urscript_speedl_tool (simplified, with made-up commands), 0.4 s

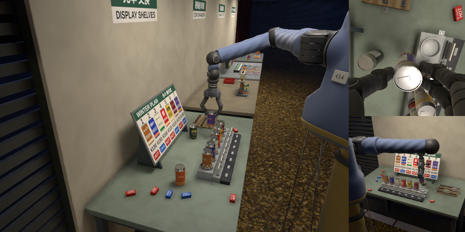R 239 603 1512, 0 100 0, 97 0 -24, 42, tips 0 -33 176, 15 31 178, -15 31 178. Base. Camera 797, -1 38 92, 100 1 0

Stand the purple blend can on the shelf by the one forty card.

speedl(in_tool([0.085, 0.166, 0.039, -0.01, 0.01, 0.23]), a=5)
rq_move(209)
set_thumb([0.000, 0.000, 0.000])
set_index([0.000, 0.000, 0.000])
set_middle([0.000, 0.000, 0.000])
set_base([0.000, 0.000, 0.002])
